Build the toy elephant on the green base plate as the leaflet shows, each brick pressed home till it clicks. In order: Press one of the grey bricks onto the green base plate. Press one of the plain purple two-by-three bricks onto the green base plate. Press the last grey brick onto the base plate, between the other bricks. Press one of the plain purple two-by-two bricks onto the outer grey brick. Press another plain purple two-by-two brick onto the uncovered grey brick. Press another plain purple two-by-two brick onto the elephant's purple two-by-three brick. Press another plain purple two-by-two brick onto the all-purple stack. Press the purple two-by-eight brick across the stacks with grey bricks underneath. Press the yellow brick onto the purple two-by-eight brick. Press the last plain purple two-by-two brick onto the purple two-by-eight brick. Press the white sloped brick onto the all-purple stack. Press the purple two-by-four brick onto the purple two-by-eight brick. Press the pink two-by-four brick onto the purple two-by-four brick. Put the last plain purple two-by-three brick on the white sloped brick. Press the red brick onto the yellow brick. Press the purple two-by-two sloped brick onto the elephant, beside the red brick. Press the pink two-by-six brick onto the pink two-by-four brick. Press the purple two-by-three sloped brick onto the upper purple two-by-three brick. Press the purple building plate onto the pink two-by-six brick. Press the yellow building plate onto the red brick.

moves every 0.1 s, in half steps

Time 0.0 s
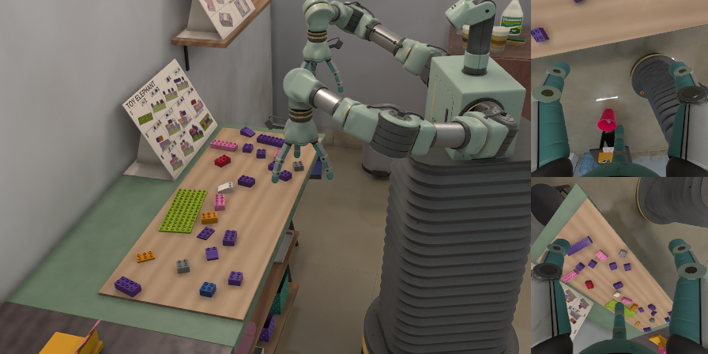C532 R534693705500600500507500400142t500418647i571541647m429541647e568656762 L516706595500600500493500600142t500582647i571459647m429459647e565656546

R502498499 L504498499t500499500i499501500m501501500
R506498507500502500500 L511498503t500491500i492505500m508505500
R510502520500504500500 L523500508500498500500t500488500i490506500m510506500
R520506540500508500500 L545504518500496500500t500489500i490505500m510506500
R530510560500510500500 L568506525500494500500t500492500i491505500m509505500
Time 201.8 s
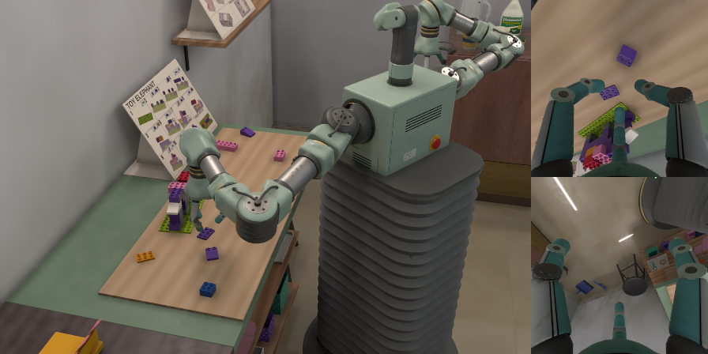C532 R631705745500600500404500471142t500418647i571541647m429541647e692678730 L451739584500600501469501405049t500533646i528484646m472484646e488697527

L522532441498416501500e557514468
L520534448498426499500e550510472
L515534458498440499500
L512534469500456500500
L507528481500474500500
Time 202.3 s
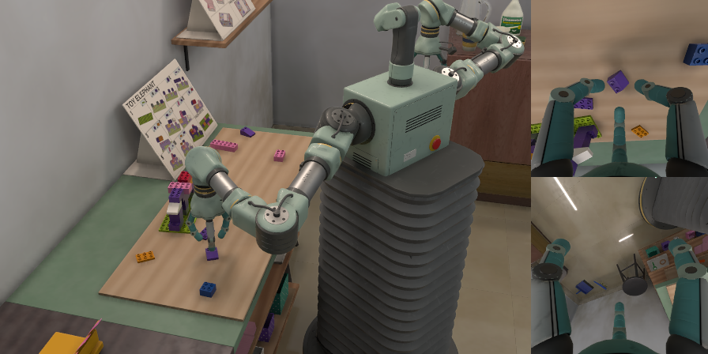C532 R631705745500600500404500471142t500418647i571541647m429541647e692678730 L455747574500600500518500402049t500533646i528484646m472484646e499701522

L503522491500488500500
L501514496
hold
hold
L502498499
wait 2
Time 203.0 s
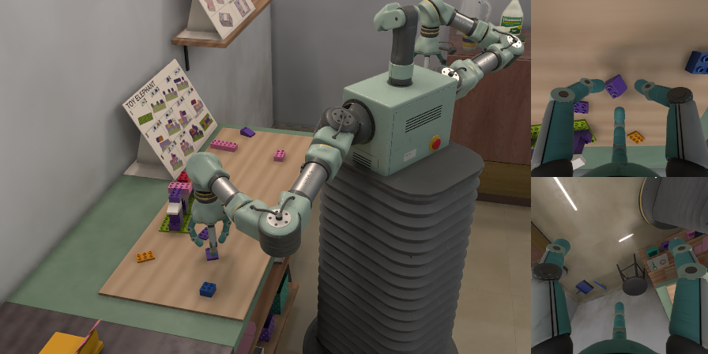C532 R631705745500600500404500471142t500418647i571541647m429541647e692678731 L455750573500600500521500402049t500533646i528484646m472484646e500703521

L500516500500502500500
L500532500
L500542500500502500500
L502538499
L502526499e504502499
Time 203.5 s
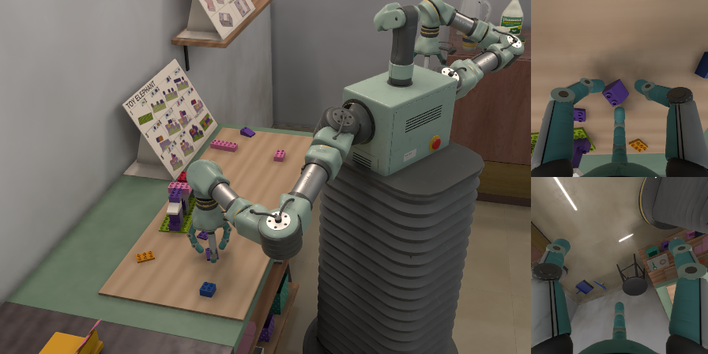C532 R631705745500600500404500471142t500418647i571541647m429541647e692678731 L455756573500600500520500402049t500533646i528484646m472484646e501705522

L502514499e501494498
Le499490498
hold
hold
Lt500496500i497501500m503502500
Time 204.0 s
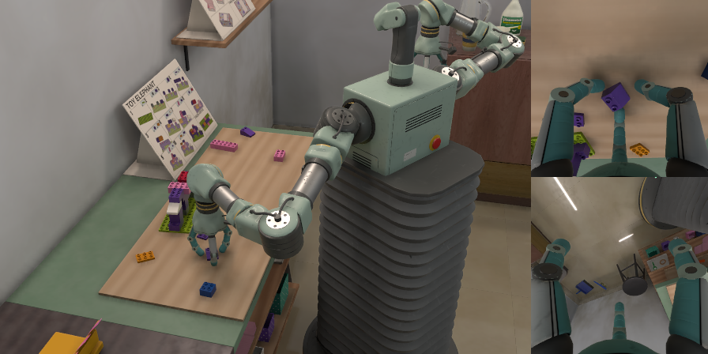C532 R631705745500600500404500471142t500418647i571541647m429541647e692678730 L455759574500600500520500402049t500533646i528484646m472484646e501704521

Lt500489500i490505500m510506500
Lt500489500
Lt500488500i490506500m510506500
Lt500500499i499501499m502500499
Lt500498498i493504496m507503496
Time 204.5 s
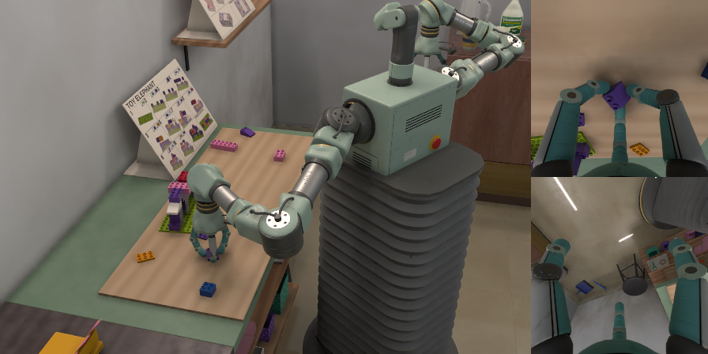C532 R631705745500600500404500471142t500418647i571541647m429541647e692678730 L455758574500600500520500402032t500521646i523488647m478489647e501704521

Lt500494496i486507492m514507492
Lt500489495i482509491m518509491
hold
Lt500492496
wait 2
L502482499t500486493i474511486m526511485
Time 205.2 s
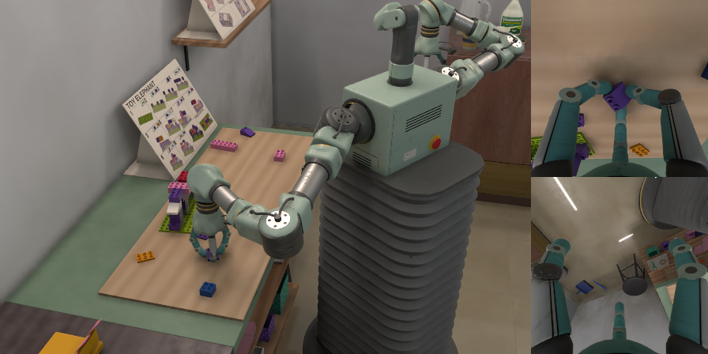C532 R631705745500600500404500471142t500418647i571541647m429541647e692678730 L455759574500600500520500402027t500519644i521491645m479491645e501704521

L501466502500504500500t500482490i469514481m531514480
L498446513500520500500i469514480
L492436530500538500500
L487432548498560501500i469513480
L482438560498576501500e432454531
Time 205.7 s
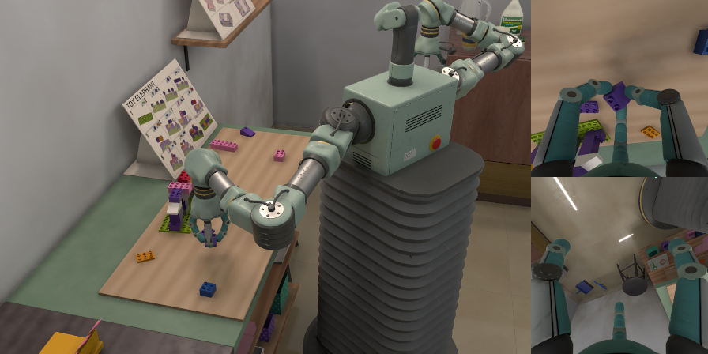C532 R631705745500600500404500471142t500418647i571541647m429541647e692678730 L453748578500600500500500400025t500517643i521492645m480492645e495697523

L482446566498586501500m532513480e430460538
L483452568500588500500
L483458568500588500500i469512481m532512480
L483462568500588500500
L481466568501588502500i468512480
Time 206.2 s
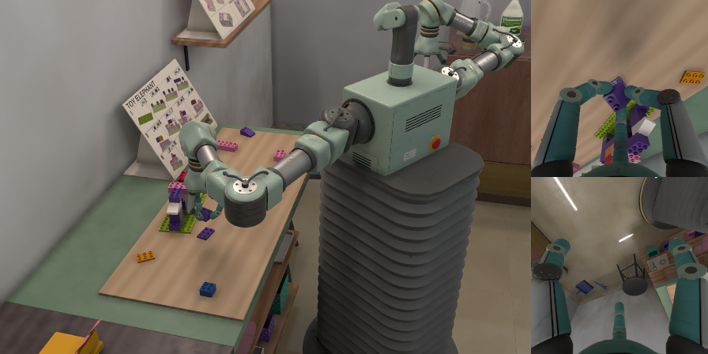C532 R631705745500600500404500471142t500418647i571541647m429541647e692678730 L449738593499600499438499422025t500517643i521492645m480492645e480688532

L481468570501590502500
L481470570499590502500
L481472568499590502500
L483474568501588502500i468511480
L483474568501588502500
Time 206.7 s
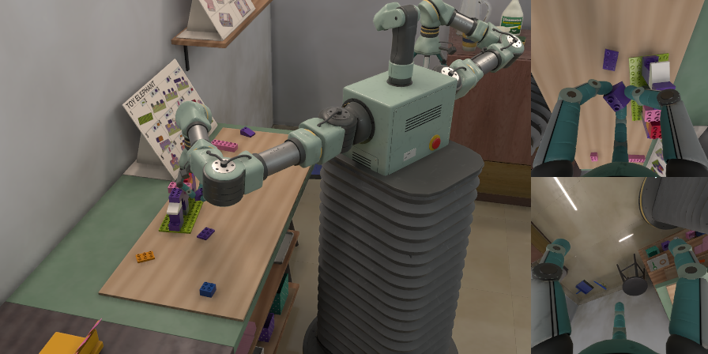C532 R631705745500600500404500471142t500418647i571541647m429541647e692678730 L444731609498600499402497480025t500517643i521491645m480492645e468682544

L483476568501588502500m532511479
L481478568501590502500
L481480568501590502500m533511479
L481482568501590502500
L481484568501590502500i467511480e468482562
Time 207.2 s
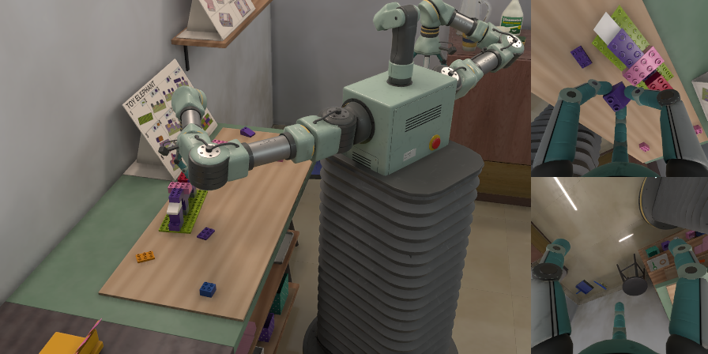C532 R631705745500600500404500471142t500418647i571541647m429541647e692678730 L440727625497600502412497547025t500517643i521491645m480491645e459679557

L481486568501590502500e471478563
L481488568502590501500t500485492
L481492568502590501500
L483496568502590501500
L482500566502588501500
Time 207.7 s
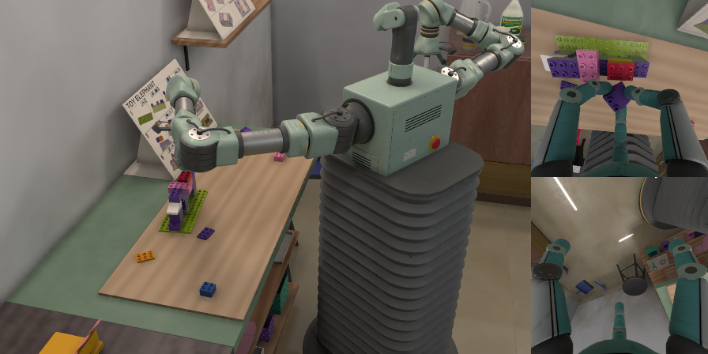C532 R631705745500600500404500471142t500418647i571541647m429541647e692678730 L435725641499600504463496593025t500517643i521491645m480491645e453675571

L482508560502580501500i467511479
L486514550502568501500
L490522536501550502500m534511478
L495528525501534502500
L497530511500518500500t500486492i466511479
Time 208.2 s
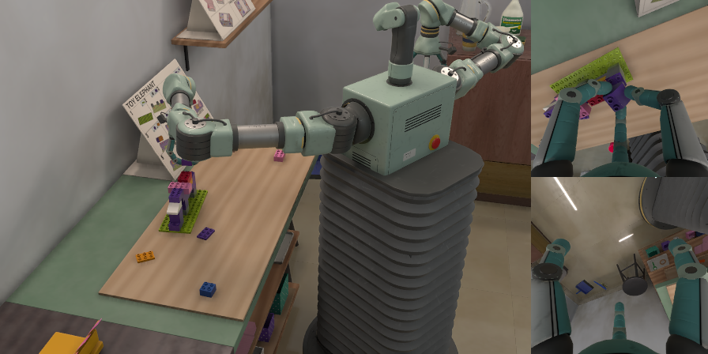C532 R631705745500600500404500471142t500418647i571541647m429541647e692678730 L432729652500600505511495599025t500517643i521491645m480491645e450675581

L499530504
L500524500
L501516498
hold
L501500498t500486493
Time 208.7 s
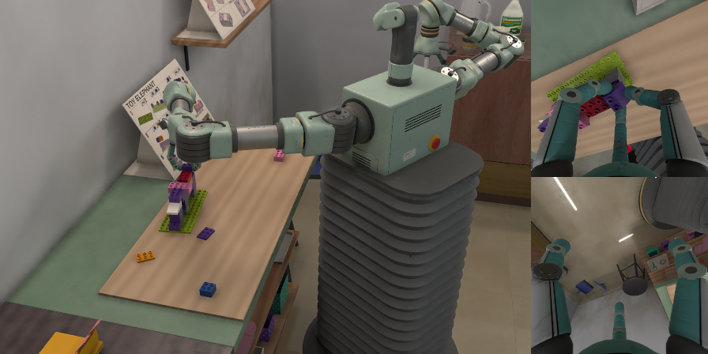C532 R631705745500600500404500471142t500418647i571541647m429541647e692678730 L432735653501600505514495599025t500517643i521491645m480491645e450677581

hold
Li466511478
hold
hold
L501502496498500501500m535511477
L500504492496500501500t500487493i465510478
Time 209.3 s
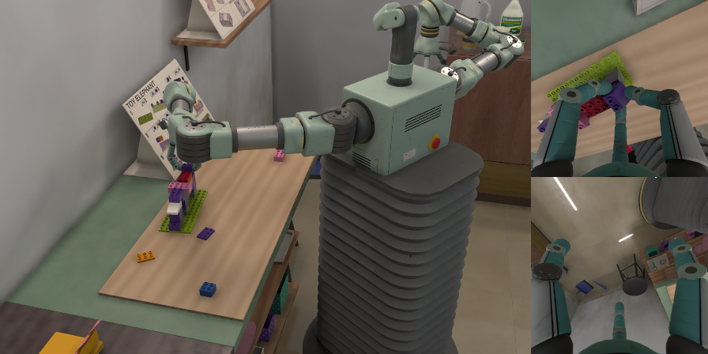C532 R631705745500600500404500471142t500418647i571541647m429541647e692678730 L432735653501600505514495599025t500517643i521491645m480491645e450677581

L500506492
L500506494496500501500m534511478
L501508496i466510479
L501508496
L501506496i465510478
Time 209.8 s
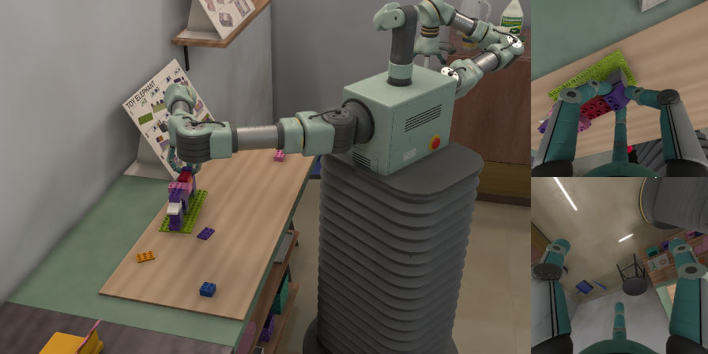C532 R631705745500600500404500471142t500418647i571541647m429541647e692678730 L432737652500600502514498599025t500517643i521491645m480491645e450677582

L499502496m535511477
L503500495m534510478
L505502494
L505504496i466510479
L502506499m535510477
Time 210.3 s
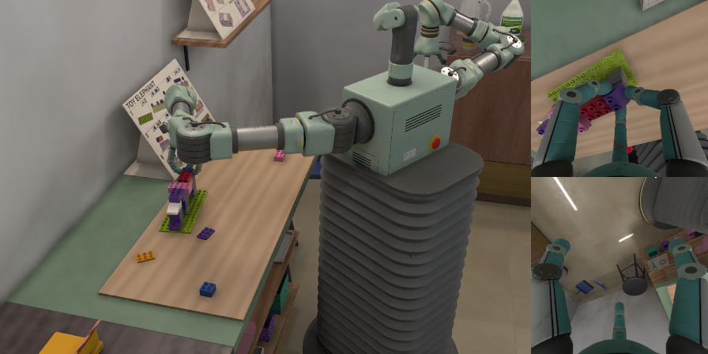C532 R631705745500600500404500471142t500418647i571541647m429541647e692678730 L432738651500600502514498599025t500517643i521491645m480491645e450677581

L500512500
L500518500499500498500i466509479m534510478
L500518500t500488494m534510479
L499516498
hold
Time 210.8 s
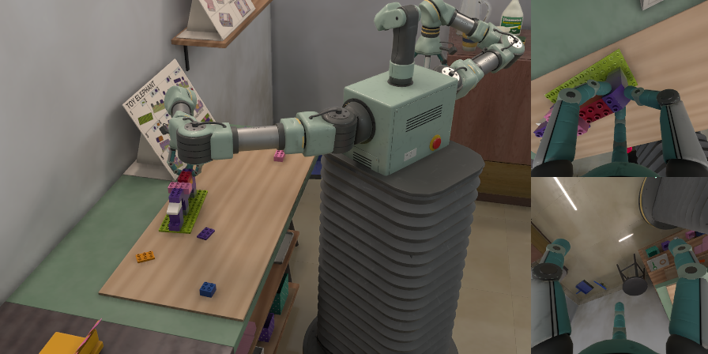C532 R631705745500600500404500471142t500418647i571541647m429541647e692678730 L432739651500600503514497599025t500516643i521490645m480490645e450678582

hold
L499506498t500488493i476512487m523512487
L499498498t500496498i491505497m509505497
L501496498t500501500i500499500m500499500
Lt500502500i501498500m499498500
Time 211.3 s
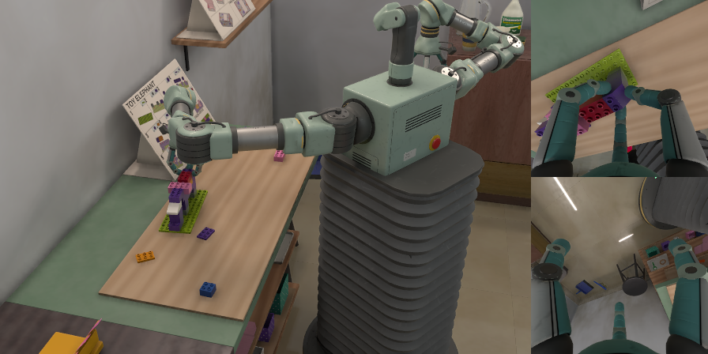C532 R631705745500600500404500471142t500418647i571541647m429541647e692678730 L432738651501600502514498599028t500518643i522490645m478490645e450678582

L501498498t500503500i502498500m498498500
Lt500503500i502498500
Lm499499500
L501496498t500505501i503498500m497498500
L500482500t500515503i509494501m491493501
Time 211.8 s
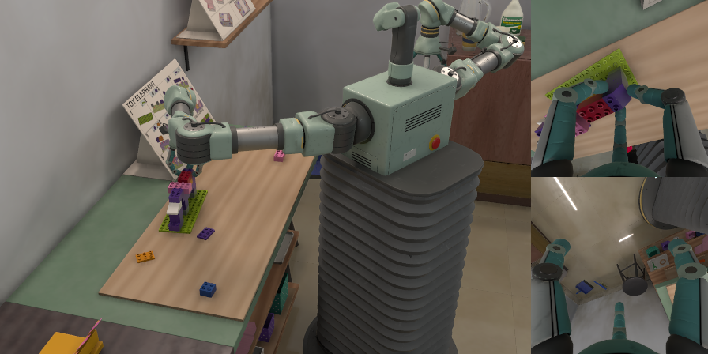C532 R631705745500600500404500471142t500418647i571541647m429541647e692678730 L432738651501600502514498599036t500523644i525487645m475488645e450678582

L501466504t500516503i508494501m491493501
L507450523500502500500t500513502i507495501m492494501
L516444547500504500500i503497501
L526454586501508502500
L534472613498512501500t500502500i501499500
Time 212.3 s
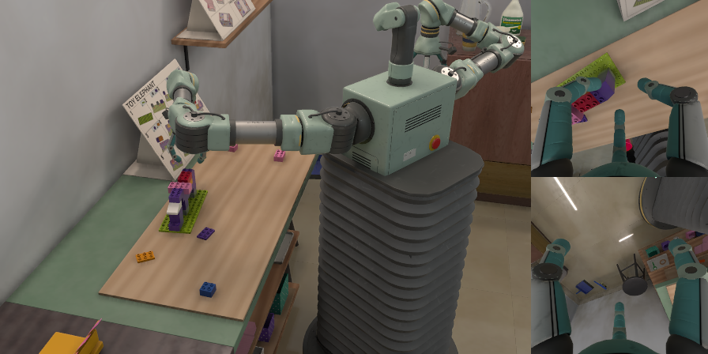C532 R631705745500600500404500471142t500418647i571541647m429541647e692678730 L434729662500600502517498599060t500538646i533481647m467481646e449674589

L537492631498514501500e495484629
L540506634498514501500e502492633
L540516634501512502500e511498633
L540522632501512502500
L539528630500512500500
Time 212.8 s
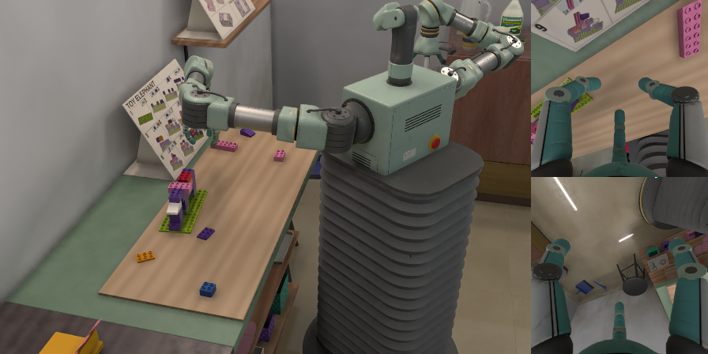C532 R631705745500600500404500471142t500418647i571541647m429541647e692678730 L443731692500600501527499596062t500539646i534481646m466481647e449672618

L539532628500514500500
L537538629500514500500
L535544625501512502500
L531546610501510502500
L527544590501510502500
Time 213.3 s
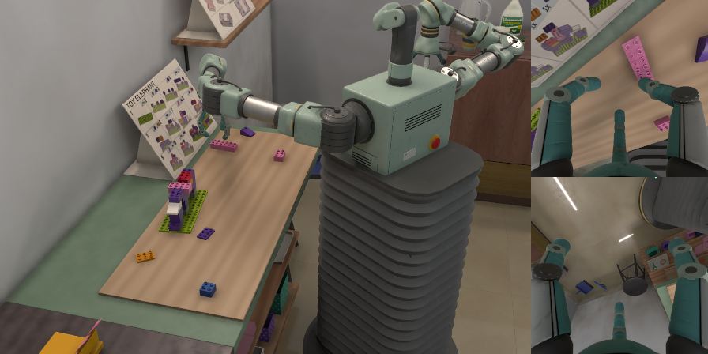C532 R631705745500600500404500471142t500418647i571541647m429541647e692678730 L450740718500600499535500594062t500539646i534481646m466481647e460677648

L519540563
L512534540
L505526517502502501500
L501518504
L499510498
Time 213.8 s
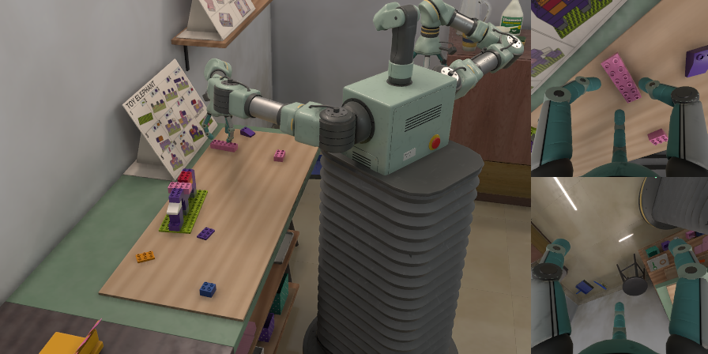C532 R631705745500600500404500471142t500418647i571541647m429541647e692678730 L453748728500600500539500592062t500539646i534481646m466481647e467682658

hold
hold
hold
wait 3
L500496494
hold
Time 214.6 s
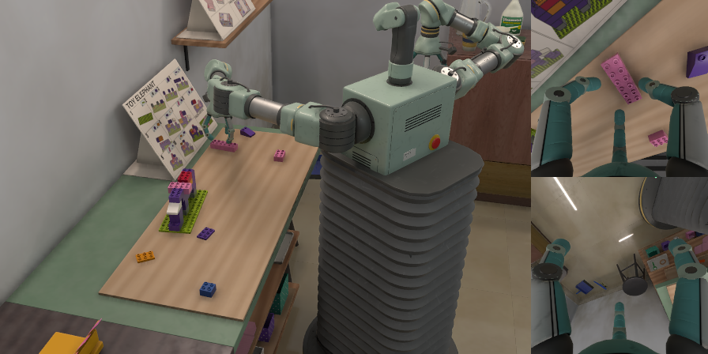C532 R631705745500600500404500471142t500418647i571541647m429541647e692678730 L453749727500600500539500592062t500539646i534481646m466481647e467682658

hold
hold
L501516496
L499532496
L499544496499502498500
L499538498
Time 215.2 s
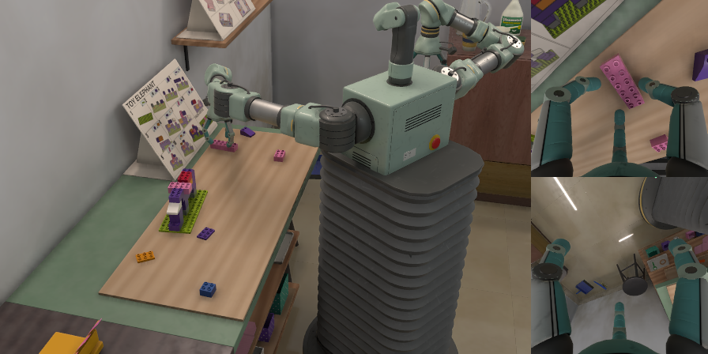C532 R631705745500600500404500471142t500418647i571541647m429541647e692678730 L453753727500600500539500592062t500539646i534481646m466481647e467685658

L501526498
L501512498
hold
hold
Lt500497500i497502500m504502500
Lt500489500i490506500m510506500
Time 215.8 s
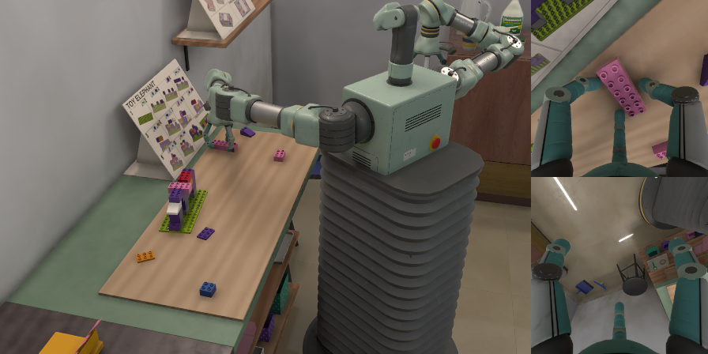C532 R631705745500600500404500471142t500418647i571541647m429541647e692678730 L453757727500600500539500592062t500539646i534481646m466481647e468687659

Lt500489500m510506500
L501498496t500489500i490506500m510506500
Lt500497500i499500500m501500500
Lt500491496i487507494m513507494
Lt500480491i475514486m525514486
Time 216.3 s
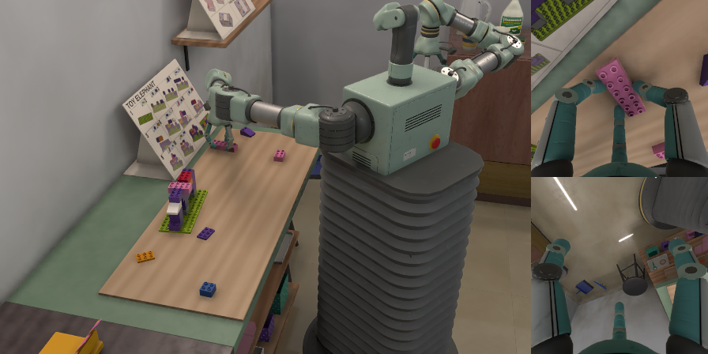C532 R631705745500600500404500471142t500418647i571541647m429541647e692678730 L453757727500600500539500592043t500530647i526485647m475485647e468687659

Lt500474487i468519479m532520479
Lt500474487i474517483m528519481
Lt500472487i479518485m522518485
Lt500471486i490517492m510517491
Lm510518491
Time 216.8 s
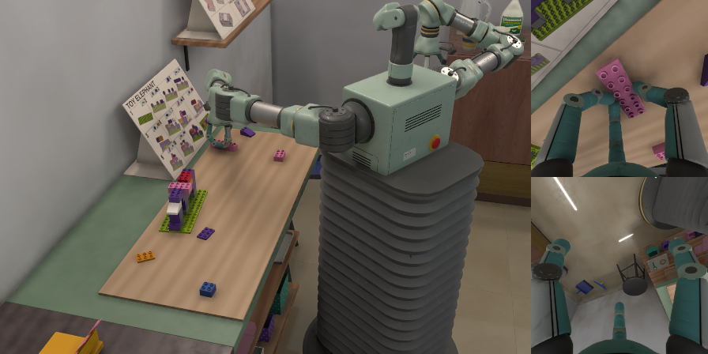C532 R631705745500600500404500471142t500418647i571541647m429541647e692678730 L453757727500600500539500592022t500529646i507487640m494487640e468687659

Li491518491m509519490
hold
L501494496i491520490m509520489
L501480496
L499464490
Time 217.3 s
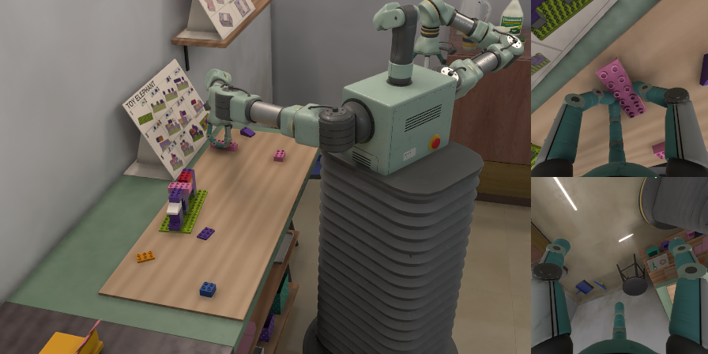C532 R631705745500600500404500471142t500418647i571541647m429541647e692678730 L453756727500600500539500592022t500529646i506488640m494488640e468687659

L492446465501498502500i493520491m508521490
L484434434502494499500
L475430397502492499500
L470430371501490498500i494521491m507521490
L466438353501490498500e438468358
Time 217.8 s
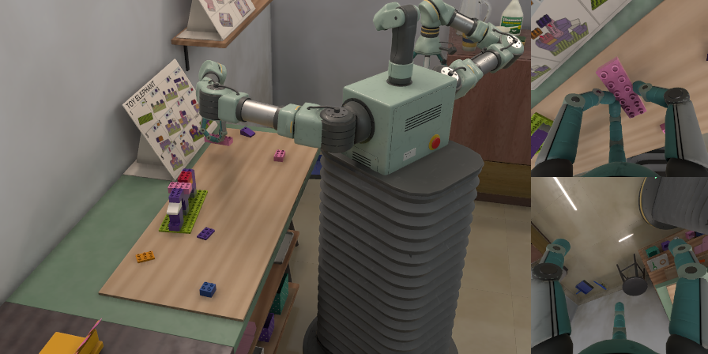C532 R631705745500600500404500471142t500418647i571541647m429541647e692678730 L449743712500600501536499593022t500529646i507488640m493488641e456678641

L465444348501490498500e449478352
L466450345502488499500i495521492m506521491
L464452346500488500500
L464456346499488498500
L464460346499490498500t500470485i496522492m505522491
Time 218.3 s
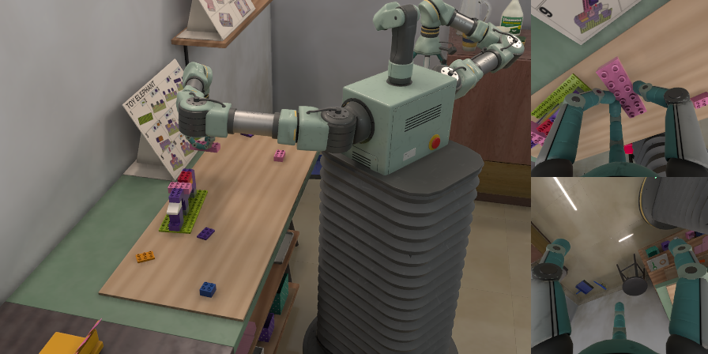C532 R631705745500600500404500471142t500418647i571541647m429541647e692678730 L441732678500600502527498596022t500529646i507488641m493488641e448673606

L464464344501490498500
L464468344502490499500
L463472342502488499500i497522492m504522492
L464476346500488500500
L468486359500490500500
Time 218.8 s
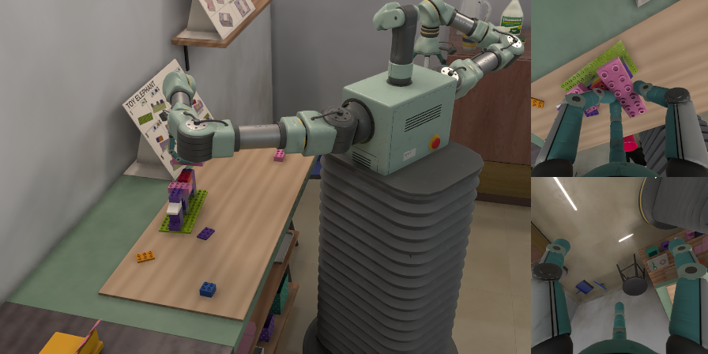C532 R631705745500600500404500471142t500418647i571541647m429541647e692678730 L432725643500600504519496598022t500530646i507489641m493489641e452673574

L472496379500492500500i498522492m503522491
L479508410499494498500
L486516439i499522493m502522492
L495520468500498500500
L498518488
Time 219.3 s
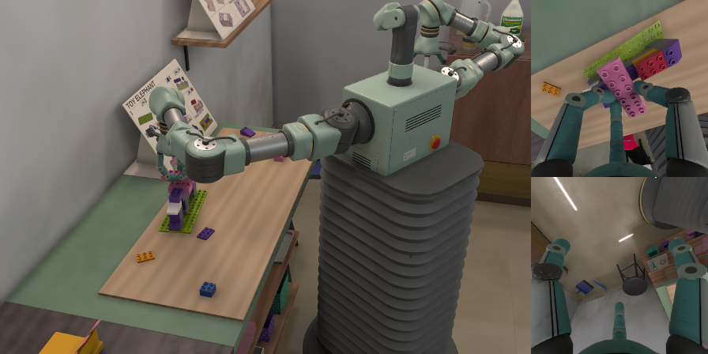C532 R631705745500600500404500471142t500418647i571541647m429541647e692678730 L428727624501600505515495599022t500530646i508489641m493489641e458677559

hold
L502502499
hold
Lt500468484m501522492
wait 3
L502496499
L502496501
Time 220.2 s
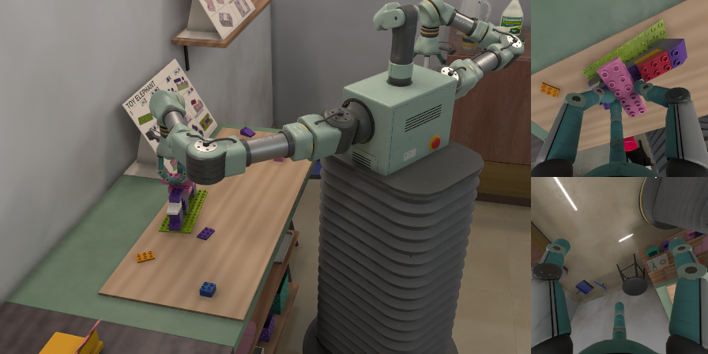C532 R631705745500600500404500471142t500418647i571541647m429541647e692678730 L428729624501600505514495599022t500530646i508489641m493489641e458678558

hold
hold
hold
L504502499496498501500
L504506499495498504500
L504508499
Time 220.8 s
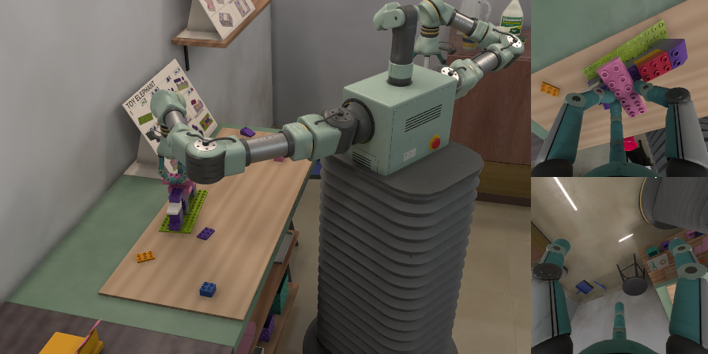C532 R631705745500600500404500471142t500418647i571541647m429541647e692678730 L428729624500600504514496599022t500530646i508489641m493489641e458678559

L501508498
L503506497
L504504499
L502500501
L501500502
L501504502
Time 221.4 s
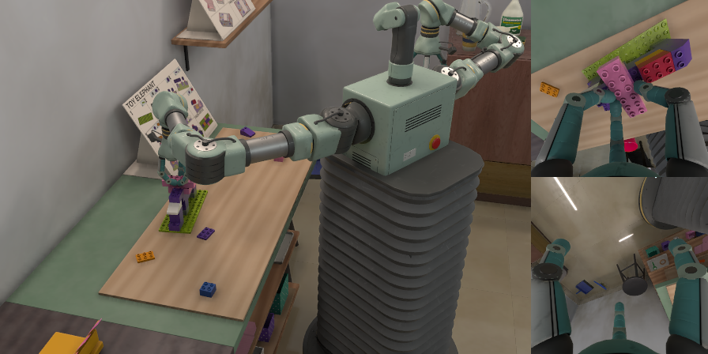C532 R631705745500600500404500471142t500418647i571541647m429541647e692678730 L428731624499600502514498599022t500530646i508489641m493489641e458678559

L500508500
L499518498i500522493m501522493
L502528499
L501528498
L501526498t500471487i485515487m515516487
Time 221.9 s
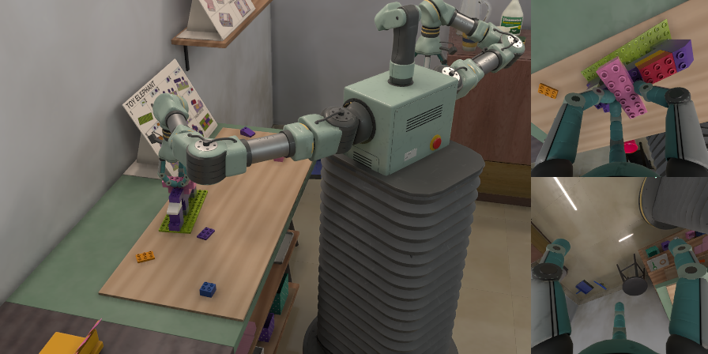C532 R631705745500600500404500471142t500418647i571541647m429541647e692678730 L428732624498600503513497599022t500530646i508489641m493489641e458678559

hold
hold
hold
hold
L501510496t500479492i489513492m511513492
L501498496t500493498i496505498m504505498
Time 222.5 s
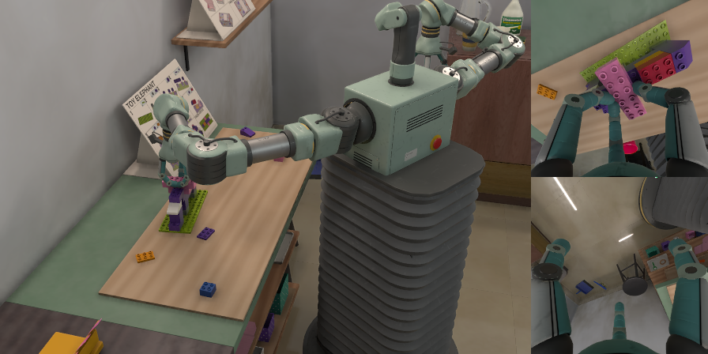C532 R631705745500600500404500471142t500418647i571541647m429541647e692678730 L428732625498600504514497599022t500528645i506487640m494487640e458678559

L501496496t500501500i501500500m499500500
Lt500502500i502499500m498499500
Lt500503500i503498500m498499500
Lt500503500i504498500m497498500
Lt500506501i515495504m484495504
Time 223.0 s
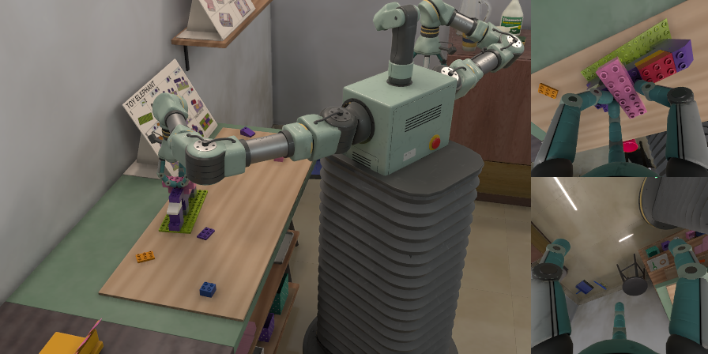C532 R631705745500600500404500471142t500418647i571541647m429541647e692678730 L428732625499600503514498599028t500532645i509485640m492486641e458678559

Lt500506501i517497505m482497505
Lt500503501i515499505m484498505
L502494499t500499501i509500503m490500503
L502486499t500496500i505500501m495500501
L502472499
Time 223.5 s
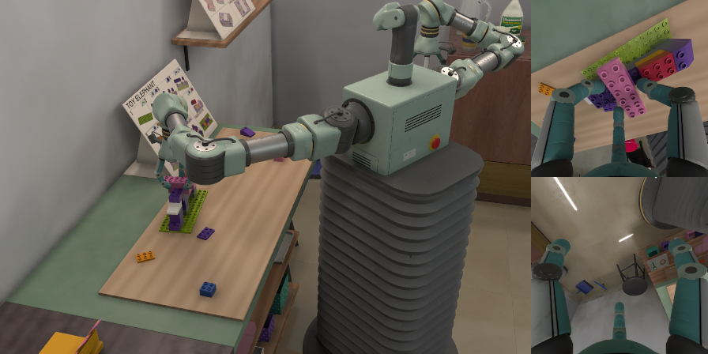C532 R631705745500600500404500471142t500418647i571541647m429541647e692678730 L428732624499600502514498599051t500536647i527483646m472483647e458678559

L501458498i502500500m498500500
L501448498
L502444499498500499500
L502448499496500499500
L500458500496500499500
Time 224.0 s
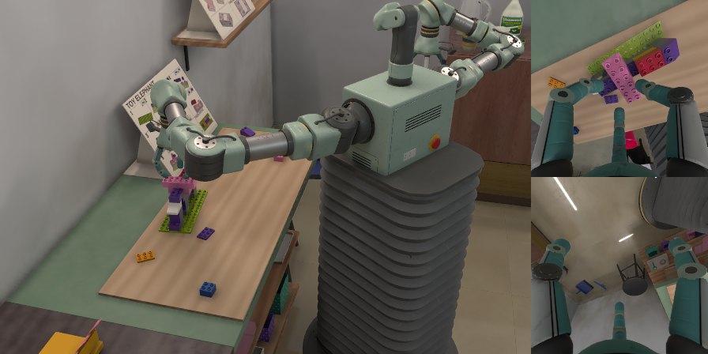C532 R631705745500600500404500471142t500418647i571541647m429541647e692678730 L428721624499600501514499599051t500534646i529483646m471483646e457676561

L500472500498500499500
L502484499
hold
hold
hold
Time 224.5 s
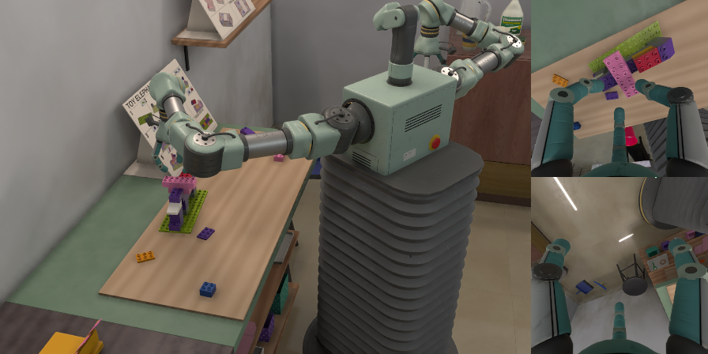C532 R631705745500600500404500471142t500418647i571541647m429541647e692678730 L428718625500600500514500599051t500534646i529483646m471483646e457675562

B501499499
B505492490
B512482477
B518475468
B517476471
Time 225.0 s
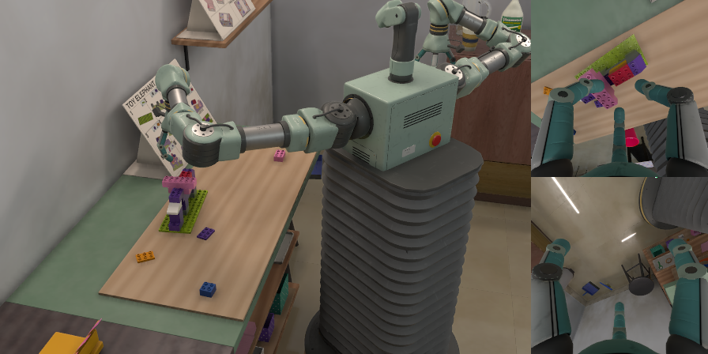C532 R641705750500600501402500478142t500418647i571541647m429541647e700678731 L431718644500600500520500598051t500534646i529483646m471483646e455674577

B510486484
hold
hold
hold
hold
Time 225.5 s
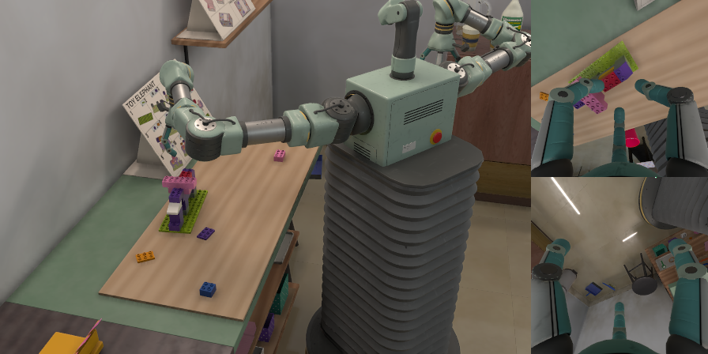C532 R644704750500600501402500479142t500418647i571541647m429541647e704678732 L432718647500600501522499598051t500534646i529483646m471483646e456675583

hold
hold
hold
hold
hold
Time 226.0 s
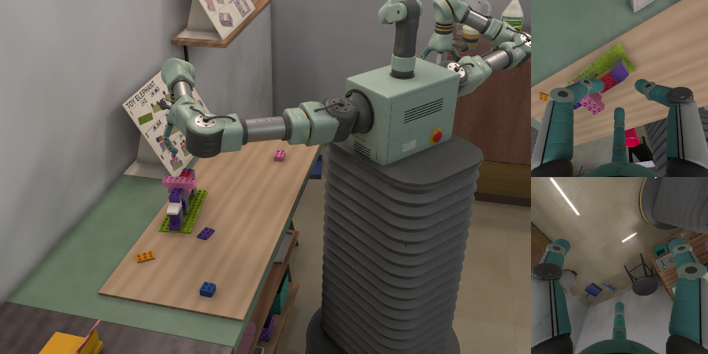C532 R644705753500600500402500480142t500418647i571541647m429541647e704678732 L432718650500600500522500598051t500534646i529483646m471483646e455675585

hold
hold
L502484501
L507470508500504500500
L516468531500518500500
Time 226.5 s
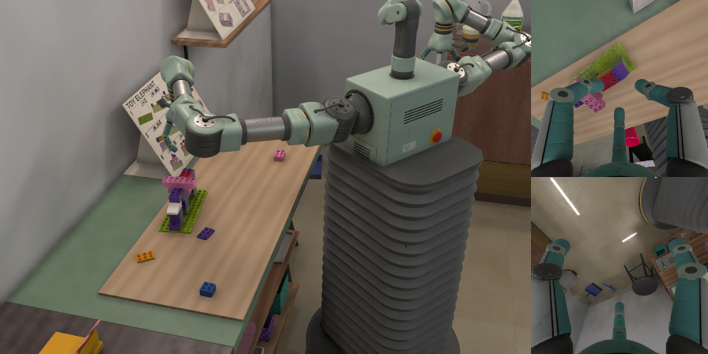C532 R644705752500600500402500480142t500418647i571541647m429541647e704678732 L432715650500600500523500597051t500534646i529483646m471483646e455674585

L528480558500534500500
L541498588500550500500
L549512608500560500500m501501500
L552520618500564500500t500496499i496503499m505503499
L553524620500566500500t500500501i501500500m500501500
